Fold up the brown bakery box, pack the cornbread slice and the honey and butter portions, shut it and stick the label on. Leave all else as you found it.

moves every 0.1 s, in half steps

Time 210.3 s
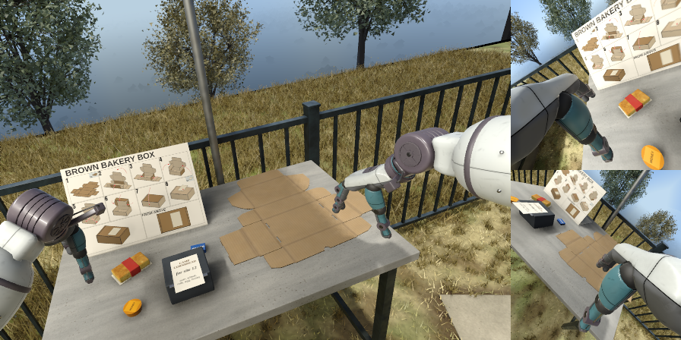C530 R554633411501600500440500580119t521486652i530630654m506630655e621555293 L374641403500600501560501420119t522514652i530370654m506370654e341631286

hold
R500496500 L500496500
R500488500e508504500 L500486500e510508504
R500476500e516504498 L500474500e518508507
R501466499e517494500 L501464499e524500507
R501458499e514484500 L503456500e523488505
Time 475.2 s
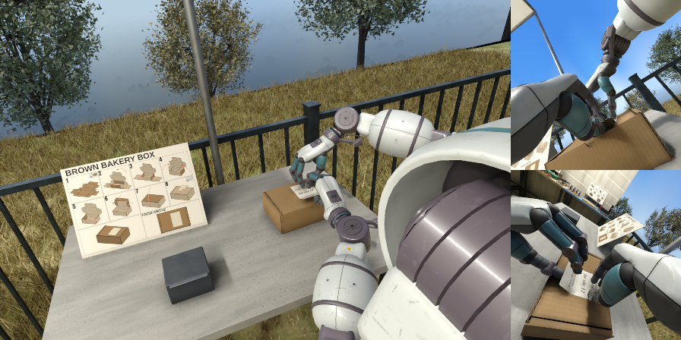C530 R532655494483599497403483485015t523540654i530575654m506576654e658618441 L535651474472549582516587453027t523468654i529422655m506421655e512672311

L507500482t498498500
Rt494492501 L505500483t498498500
L504500490t499497500
Rt494493501 L503502494t500496500
hold
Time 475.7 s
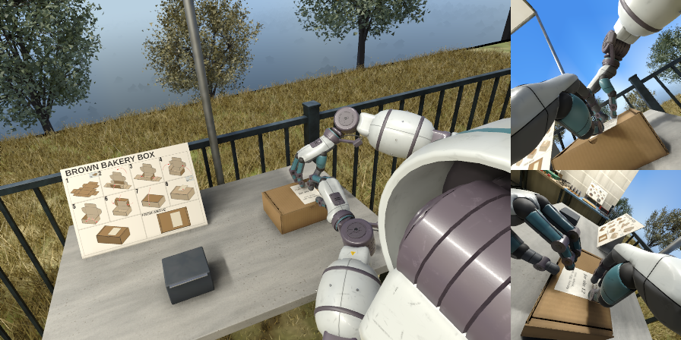C530 R532655493483598498403483485015t522540654i530575654m506576654e658618441 L537651469472550582516587453022t521464654i529422655m506421655e513673308

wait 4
L499504504
hold
Rt494493500 L499504504
hold
hold
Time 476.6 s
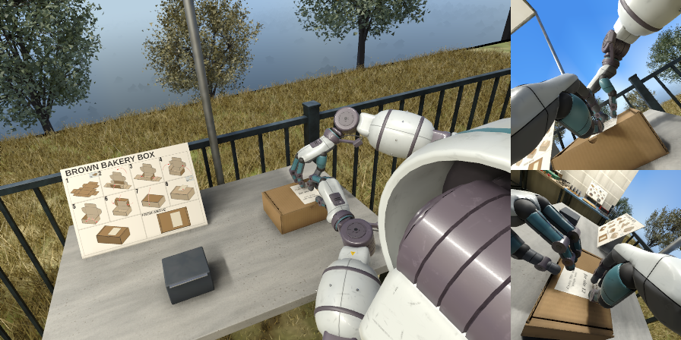C530 R532655493483599497403483485015t522540653i530575654m506576654e658619441 L536651470472550582516587453021t521463654i529422655m506421655e513673308

Rt494494501
R499506504500498500500 L498496484
R493490504501494496500 L495482453e480498463
R482484502503486489500 L477472432e461492445
R472486497504480484500t499499500 L447470434e443484441
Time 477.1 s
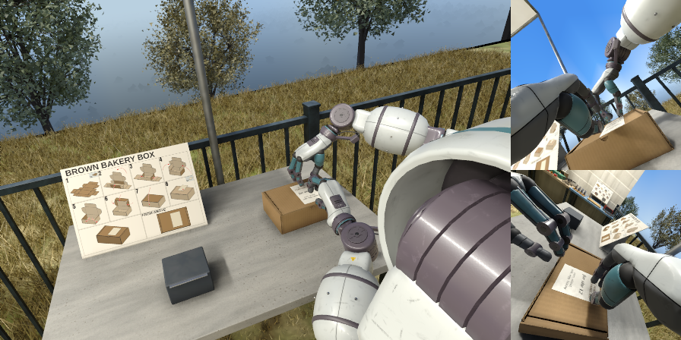C530 R530654494488599497403488478020t516535654i530575654m506576654e655616443 L534647460472550582516587453021t521463654i529422655m506421655e509672302

R472498495504482484500t504504499 L424472443e434476444
R486514497501490490500t505505499 L415474450e429470444
R497520500 L416474451e429466444
R501522501500500500500t502503500 L417472453e429464444
R500518500 L419474451e431460444
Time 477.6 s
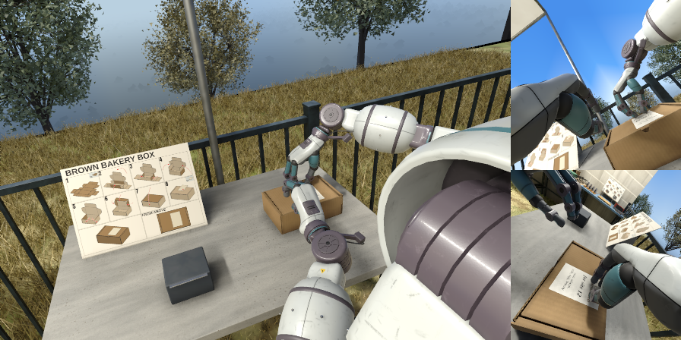C530 R528656494494600498404493472015t521540653i530575654m506576654e648614445 L513640447472550582516587453021t521463654i529422655m506421655e491664287

L417474450e433456443
R499504496 L433480463
R500490494 L464490482
R504484487
R511482477e525494500 L501500501
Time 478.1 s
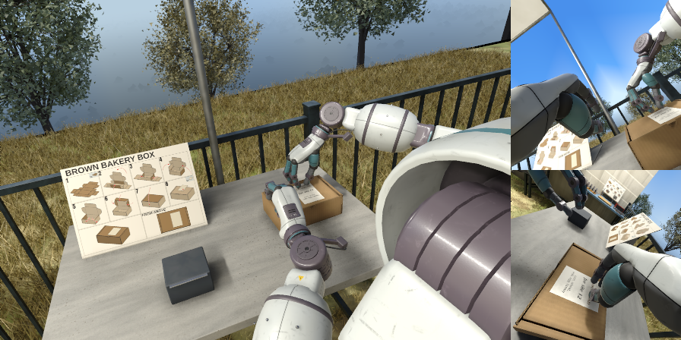C530 R528654492494600498404494472014t521541653i530575654m506576654e649613445 L502636441472550582516587453021t521463654i529422655m506421655e481657278

R517494466
R517498460
R510506467
R505512486
R500518497
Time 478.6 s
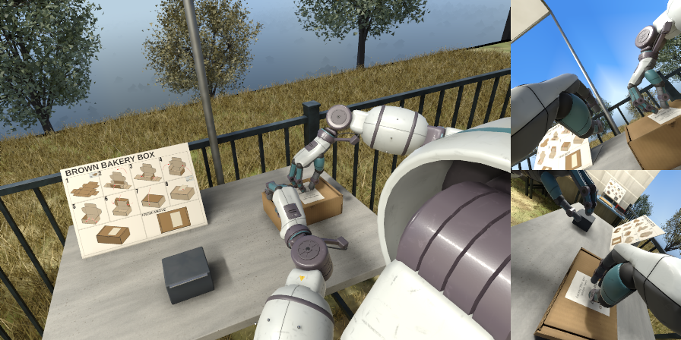C530 R531654485494600499404494472014t521541653i530575654m506576654e655615444 L502636441472550582516587453021t521463654i529422655m506421655e481657278

R500522500
R500518500
hold
R500502497
R500488494t500498500
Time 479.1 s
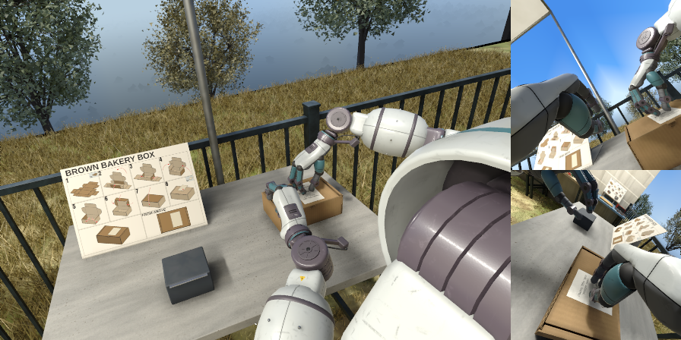C530 R531656485494600498404494472014t521542653i530575654m506576654e655616443 L502636441472550582516587453021t521463654i529422655m506421655e481657278

R504480487
R511482474
R515494464
R517500460t501500500
R512504470
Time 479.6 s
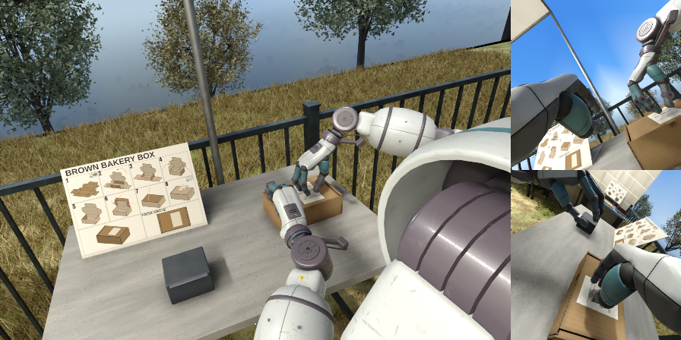C530 R534653478494600499404494472015t521540653i530575654m506576654e660616442 L502636441472550582516587453021t521463654i529422655m506421655e481657278

R504512484
R500520497
R499522501
R500516500
R501508499
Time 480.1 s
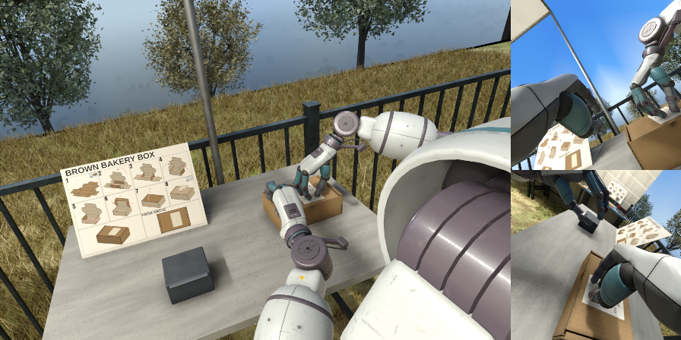C530 R534656476494600499404494472015t522541653i530575654m506576654e661618441 L502636441472550582516587453021t521463654i529422655m506421655e481657278

hold
Rt500500501
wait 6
L499500499
hold
Rt501498500 L499500501
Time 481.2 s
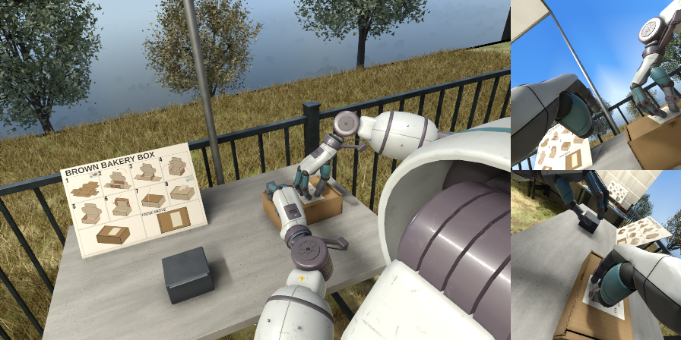C530 R534656476494600499404494472014t521541653i530575654m506576654e661618441 L502636440472550582516587453021t521463654i529422655m506421655e481657277

Rt501498500
R499504501t501496500i500502500m500502500 Li500499500m500499500
R500478500t501492501i500506500m500505500e503486508 L500500500t500504500i500496500m500496500
R507452501t501487501i500509500m500508500 Lt500508500i500492500m500492500
R541438512499506504500t500488500i500511500m500510500 Lt500510499i500490500m500490500
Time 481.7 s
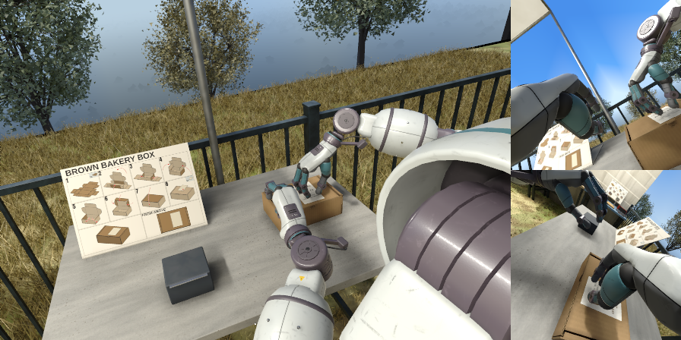C530 R535652477494600499404494472026t522534654i530580654m506580654e662615442 L502636441472550582516587453028t521466654i529418655m506418655e481657278

R579450522499514507500t500490499i500511500m500511500 Lt500511499i500489500m500489500
R602458527499518507500t499492499i500509500m500510500
R608458527497518509500t500495500 Lt500505500
R605458527497518509500e601474471
R602460527497518509500e599470468
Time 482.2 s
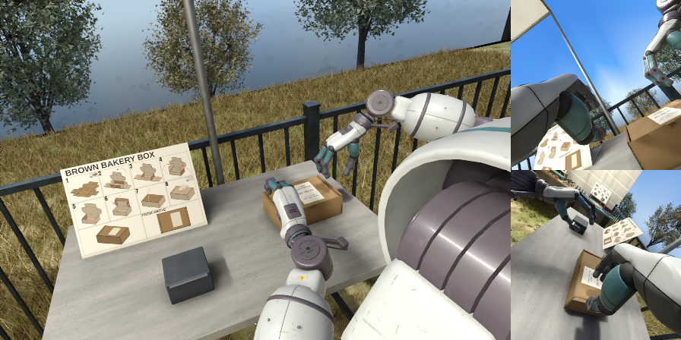C530 R558640483487599499402487486050t521523653i530592654m506593654e685611437 L502636441472550582516587453050t521477653i529407655m506407655e481657278

R601458529499520507500
R596462524499518507500
R562476516499510504500
R524492507499504501500
R499502501
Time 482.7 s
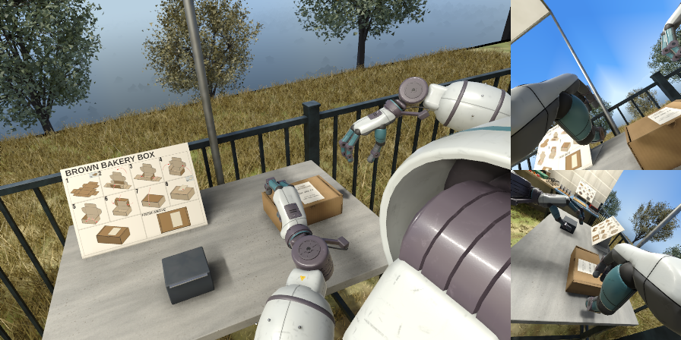C530 R576632488482598500402482498051t521522653i530593654m506593654e702605431 L503636440472550582516587453050t521478653i529407655m506407655e481657277

hold
hold
hold
R503500500
L503500500
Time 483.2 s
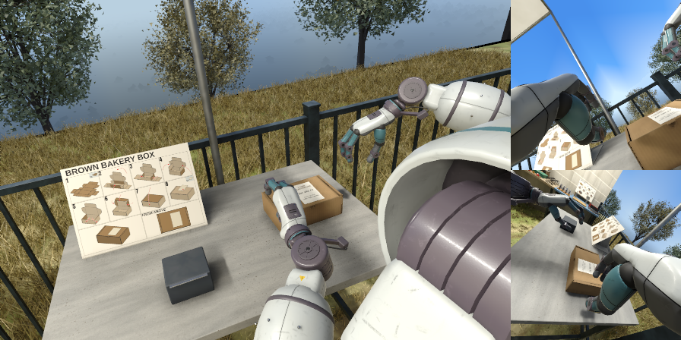C530 R576632488482598500402482498051t521522653i530593654m506593654e702605431 L502636440472550582516587453050t521478653i529407655m506407655e481657278

L501500499
L501500499
R501500499
hold
hold
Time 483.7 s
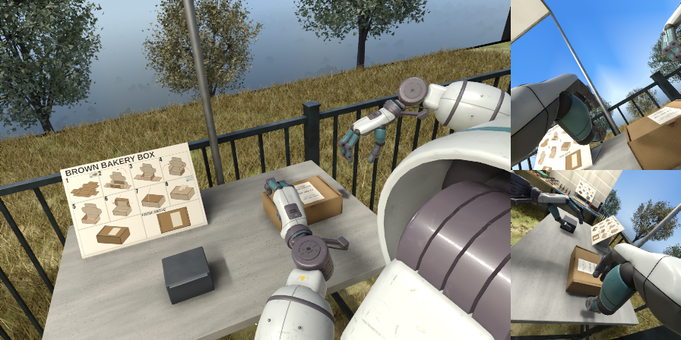C530 R576632488482598500402482498051t521522653i530593654m506593654e702605431 L503636440472550582516587453050t521478653i529407655m506407655e481657277

hold
hold
hold
hold
hold
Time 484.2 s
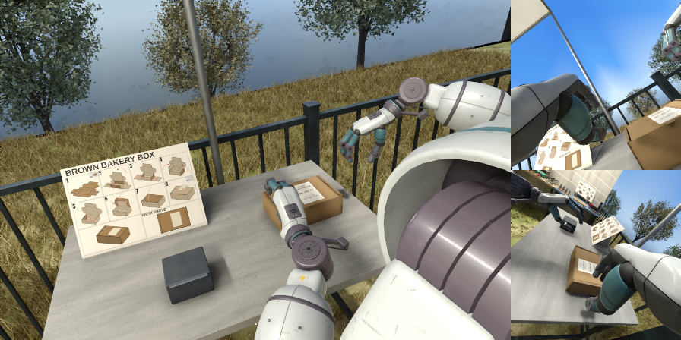C530 R576632488482598500402482498051t521522653i530593654m506593654e702605431 L503636440472550582516587453050t521478653i529407655m506407655e481657277

hold
hold
hold
hold
hold
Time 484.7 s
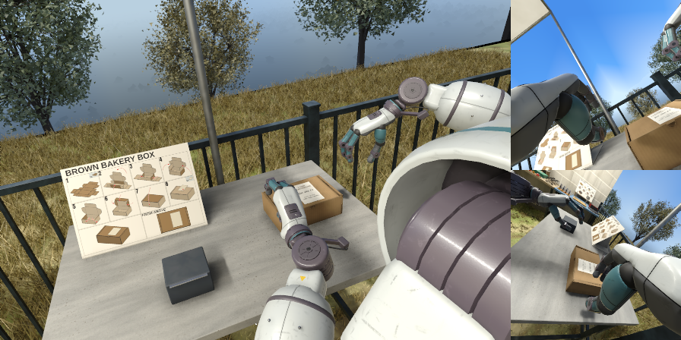C530 R576632488482598500402482498051t521522653i530593654m506593654e702605431 L503636440472550582516587453050t521478653i529407655m506407655e481657277

done
